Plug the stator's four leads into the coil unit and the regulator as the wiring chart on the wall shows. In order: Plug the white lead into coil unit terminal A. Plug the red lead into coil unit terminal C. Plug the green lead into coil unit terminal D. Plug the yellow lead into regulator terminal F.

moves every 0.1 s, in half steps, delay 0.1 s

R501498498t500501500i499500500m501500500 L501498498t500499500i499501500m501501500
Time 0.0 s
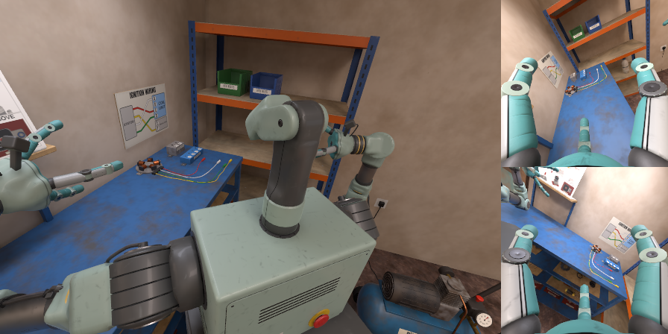C529 R545565410400507504504502600142t500418647i571541647m429541647e607630416 L418561350527507596596490474142t500582647i571459647m429459647e381622302

R507518504499502497500t500509500i492496500m508496500 Lt500491500i492505500m508505500
R516552512500504491500t500512500i490494500m510494500 Lt500488500i490506500m510506500
R528596523500508484500t500511500i491494500m509494500 Lt500489500i490505500m510505500
R539634532501512478500t500508499i491495499m509495499e540592394 Lt500492500i490505500m510505500
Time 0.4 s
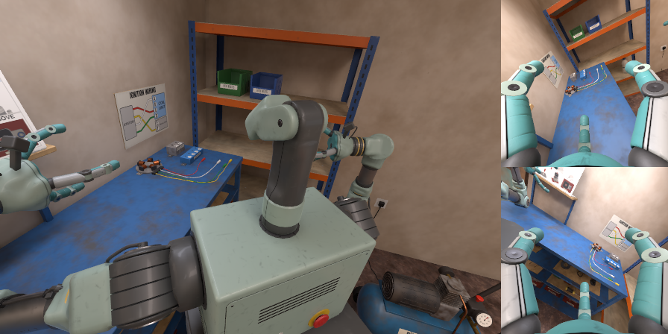C529 R546569411401509505506502600127t500428647i562536647m438536647e607631414 L418561350527507596596490474127t500572647i562464647m438464647e381622302

R547662534500514472500t500506500i491495500m509495500e546600367 Lt500494500i490505500m510505500
R551678531499516469500t500505500i491495500m509495500e547596349 Lt500495500i491506500m509506500
R550688526500516468500t500506500i490494500m510494500e547586336 Lt500495500i491506500m509506500
R548690521499516465500t500507500i490494500m510494500e543572331 Lt500493500i490506500m510506500
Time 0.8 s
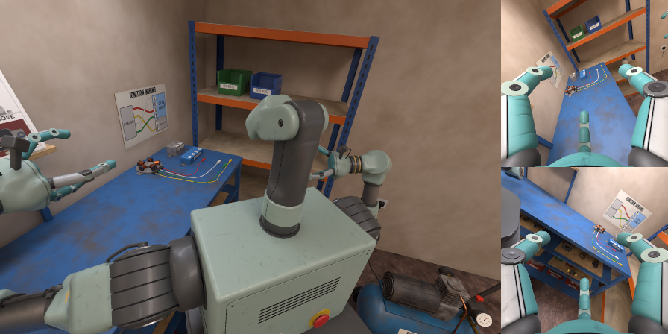C529 R552592417403522512513501599106t500436647i552530647m448530647e613646397 L418561350527507596596490474105t500564647i551470647m449470647e381622302

R548692513499516465500t500508500i490494500m510494500e536558327 Lt500492500i490506500m510506500
R545694505499516465500t500508500i490494500m510494500e528546330 Lt500491500i490506500m510506500
R544694495499516465500t500508500i490494500m510494500e519536329 Lt500492500i490506500m510506500
R542696487500518463500t500508500i496497500m504497500 Lt500492500i489506500m511506500
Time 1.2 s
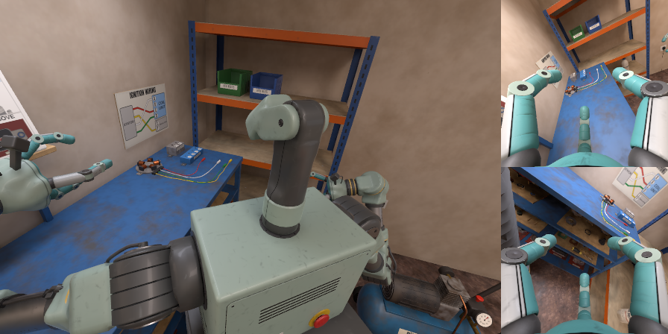C529 R559621419409537520521499598081t500446647i540523647m461523647e619656372 L418561350527507596596490474080t500554647i539477647m461477647e381622302

R540694479500518463500t500508500i495497500m505497500e524500329 Lt500492500i489506500m511506500
R537694471500518463500t500511500e538474328 Lt500489500i489506500m511506500
R534692460500518463500t500505499i492496498m508496498e548450334 Lt500488500i489506500m511506500
R530690451498518462500t500521495i473484489m527484489e551432350 Lt500488500i489506500m511506500
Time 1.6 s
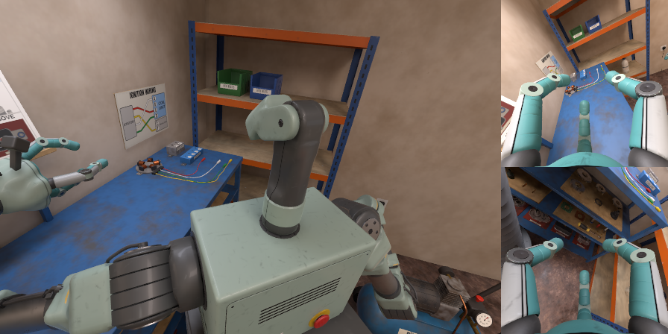C529 R565651417420553527529494596065t500457647i534519647m466519647e622658346 L418561350527507596596490474053t500542647i527485647m473485647e381622302

R528688438499518461500t500504499i496498499m504498499e547424365 Lt500487500i495503500m505503500
R523684428499520461500t500517496i486492495m514492495e532430380 Lt500487499i495503499m505503499
R521678415500520459500t500493503i514509505m485509505e514444391 Lt500487499
R515668405500520459500e496458399 Lt500489496i483510492m517510492
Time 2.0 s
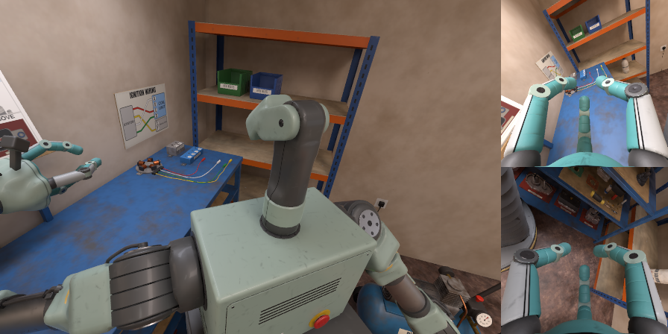C529 R569680409434567534536488592032t500472644i519511642m481511642e628648325 L418561350527507596596490474030t500526647i519489647m481489647e381622302

R511644407500518463500m487508504e475478407 Lt500497500i499501500m501501500
R506616416502516469500t500497500i506503501 Lt500492497i490506495m510506495
R504578440501510478500 Lt500481491i481511486m519511486
R502544464 Lt500499500i500499500m499500500
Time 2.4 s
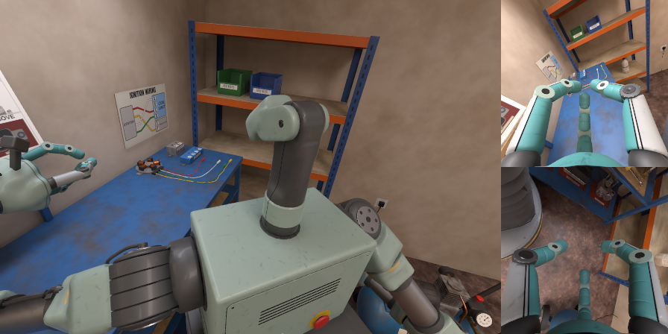C529 R571702396451578540542481589059t500462647i532519647m468519647e626644310 L418561350527507596596490474009t500516644i509495643m491495643e381622302

Lt500508505i511493506m489493506
Lt500510505
hold
R501500498
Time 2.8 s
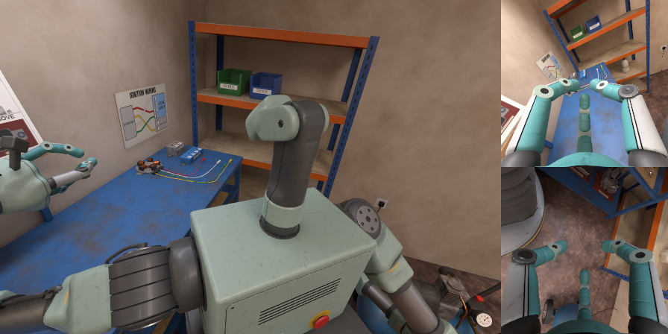C529 R572706393455580541542479588059t500462646i532519647m468519647e623644305 L418561350527507596596490474020t500519646i515491646m485491646e381623302

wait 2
L504496498
R503498499
L505494496
hold
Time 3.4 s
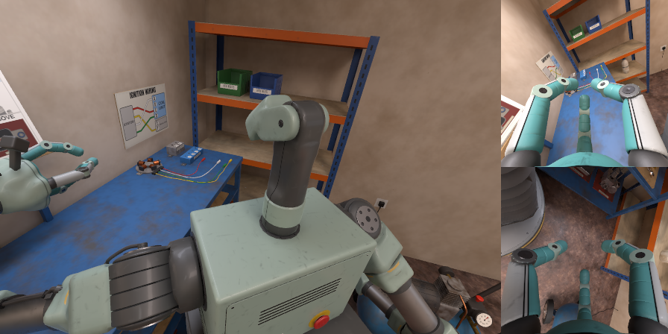C529 R572706393455580541542479588059t500462646i532519647m468519647e623644305 L418561350527507596596490474023t500520647i517490647m483490647e381622302

L504496498
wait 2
R501496498
R501492498 L503492499
R501482498e498486499 L503482499e500486500
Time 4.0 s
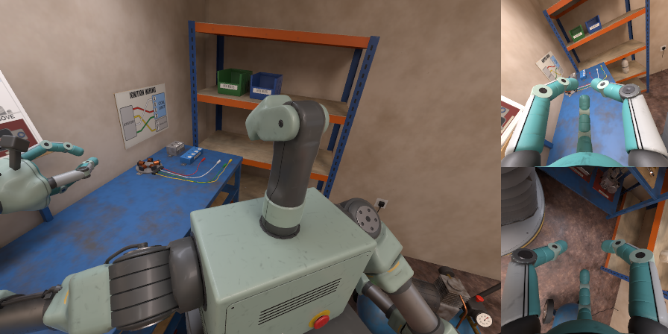C529 R572706393455580541542479588059t500462646i532519647m468519647e623644305 L418561350527507596596490474023t500520647i517490647m483490647e381622302

R501470498e498472499 L503468499e500472500
R501458498e498458499 L501456498e502458501
R500446500e500448500 L501444498e500446500
R502434501e503440502 L503432499e497434498
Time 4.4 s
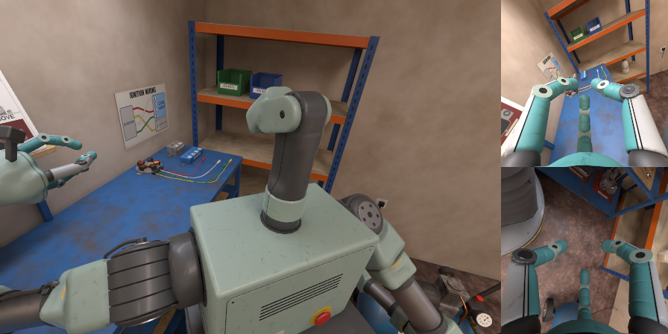C529 R572702393455580541542479588059t500462646i532519647m468519647e623641305 L418556350527507596596490474023t500520647i517490647m483490647e381619302

R502428501e504436500 L503426499e495428497
R503430499e503436499 L504428498e497430498
R501434498e500438500 L504434498e498436499
R501438498e500440500 L503438499e500440500
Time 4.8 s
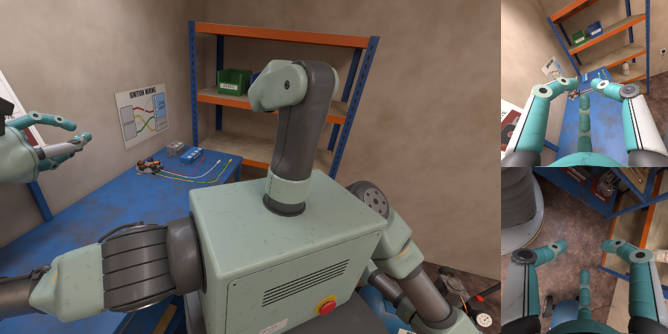C529 R572692393455580541542479588059t500462646i532519647m468519647e623632305 L418546350527507596596490474023t500520647i517490647m483490647e380608302

R501440498e500440500 L503440499e502444501
R501440498e500440500 L503438499e502442501
R503438499e500438500 L503436499e500440500
R503438499e500438500 L501438498e502440501
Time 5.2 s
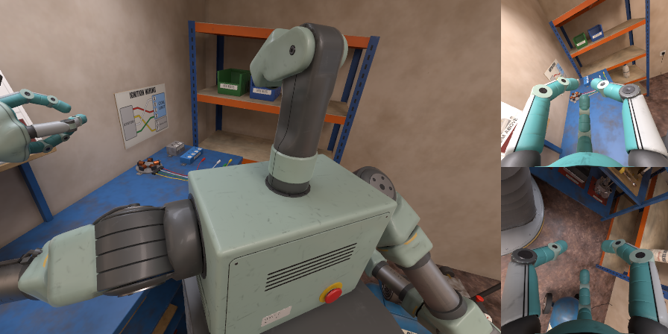C529 R572683393455580540542479588059t500462646i532519647m468519647e623623305 L418537350527507596596490474023t500520647i517490647m483490647e380600302

R503438499e500438500 L501436498e500440500
R500440500e500440500 L501438498e502442501
R500438500e500440500 L503436499e500440500
R500436500e500440500 L504436498e500438500
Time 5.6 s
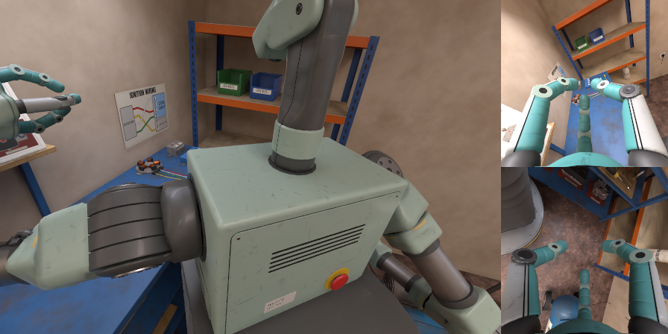C529 R572674393455580540542479588059t500462646i532519647m468519647e623614305 L418528350527507596596490474023t500520647i517490647m483490647e380590302

R503436499e500438500 L504436498e500438500
R503436499e500438500 L504436498e500440500
R503440499e500438500 L503438499e502442501
R501438498e500438500 L503436499e500438500
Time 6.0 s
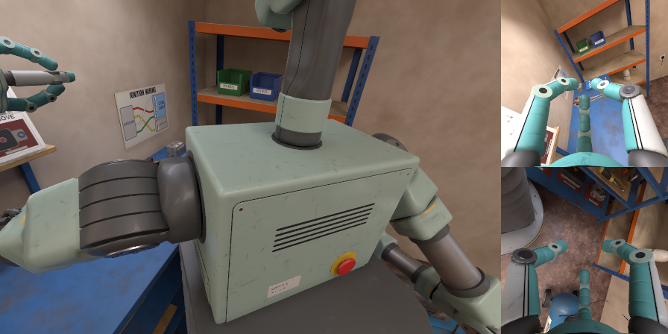C529 R572664393455580540542479588059t500462646i532519647m468519647e623605305 L418519350527507596596490474023t500520647i517490647m483490647e380581301

R501438498e500440500 L503438499e502440501
R501438498e500440500 L503438499e500440500
R501442498e500442500 L503440499e502444501
R503446499e497444501 L503444499e503448502
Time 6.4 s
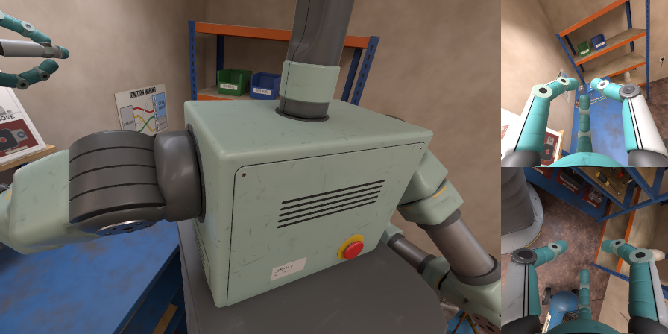C529 R572655393455580540542479588059t500462646i532519647m468519647e623596305 L418510350527507596596490474023t500520647i517490647m483490647e380572301

R503454499e495446501 L504452498e507456504
R502464501e495456501 L504462498e507468504
R500476500
hold
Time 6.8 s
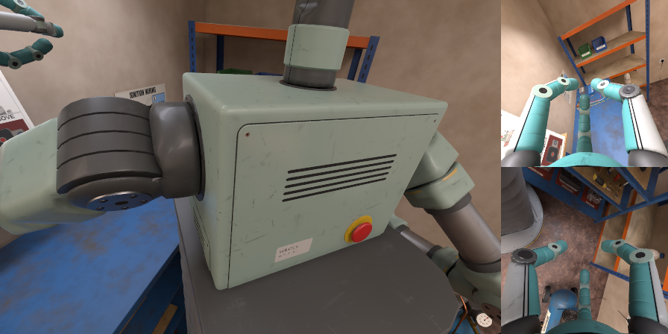C529 R572649393455580540542479588059t500462646i532519647m468519647e623588305 L418503350527507596596490474023t500520647i517490647m483490647e381565302

hold
hold
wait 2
L505494499501502498500
L511494501499504497500
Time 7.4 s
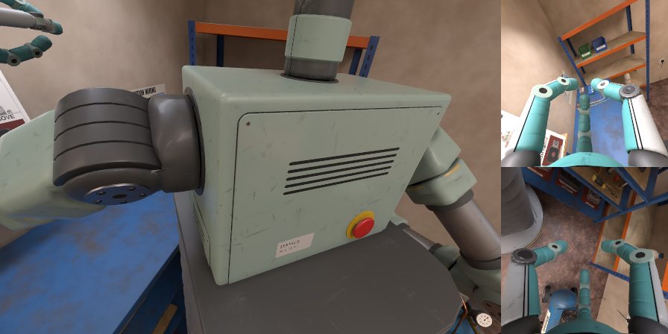C529 R572648393455580541542479588059t500462646i532519647m468519647e623586305 L418503350527507596596490474023t500520647i517490647m483490647e381564302

L519494504498508492500e499498497
L525494505495512488500e499498495
L534494505493518484500e499498490
L541494505493522480500e501498494
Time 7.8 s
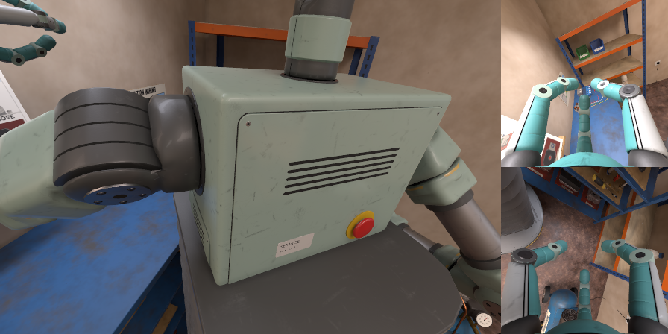C529 R572648393455580541542479588059t500462646i532519647m468519647e623586305 L420502351530507595595487471023t500520647i517490647m483490647e381564302

L550492505491526476500e499500493
L555492504487530470500e500500496
L564490502484534463500e500500491
L567486499481540457500e500502491
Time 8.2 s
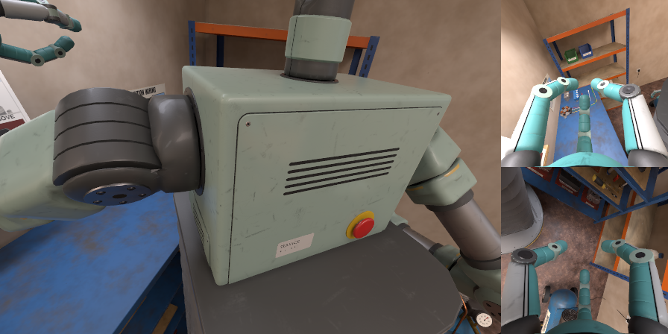C529 R572648393455580541542479588059t500462646i532519647m468519647e623586305 L427502351542507590589475461023t500520647i517490647m483490647e381564301

L572482495477544448500e501502489
L574476491472548440500e501502489
L574470487466550435500e501502489
L570462482459552426500e501500489
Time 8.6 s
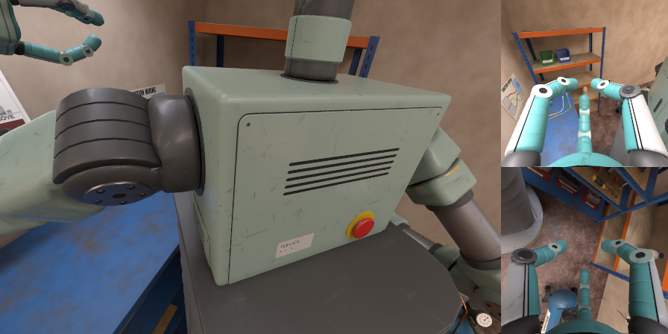C529 R572648393455580541542479588059t500462646i532519647m468519647e623586305 L437500351561504579570450448023t500520647i517490647m483490647e381564299

L564454481452554419500e501500489
L553446480444558413500e501502489
L539436483436560406500e501500487
L524428491428560399500e501502487
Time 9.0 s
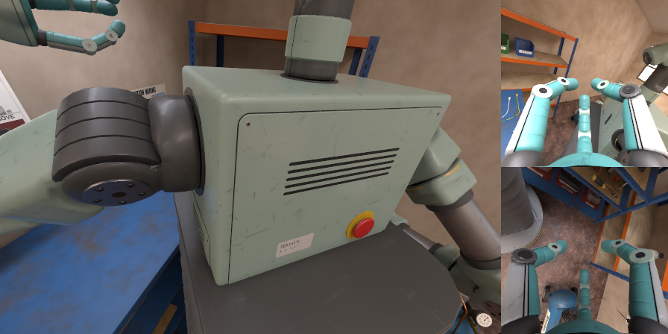C529 R572648393455580540542479588059t500462646i532519647m468519647e623586305 L447494348580492560530419450023t500520647i517490647m483490647e381564298

L505424503421562393500e502504488
L485422519413562386500e503504486
L462426538404562381500
L440434560399562378500
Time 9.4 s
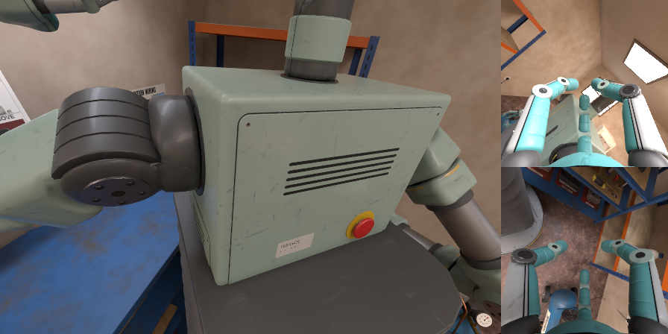C529 R572648393455580541542479588059t500462646i532519647m468519647e623586305 L450483347585467541470406485023t500520647i517490647m483490647e381564295

L420450583395560373500
L406472608390558370500
L393504630387556367500
L388540648385552363500
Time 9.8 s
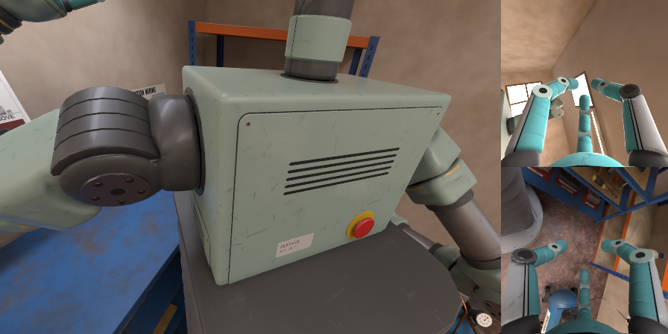C529 R572648393455580540542479588059t500462646i532519647m468519647e623586305 L439473358567439542426449544023t500520647i517490647m483490647e382564294

L387580659385546363500
L390620661383538362500
L399662657383530362500
L413696641384522365500
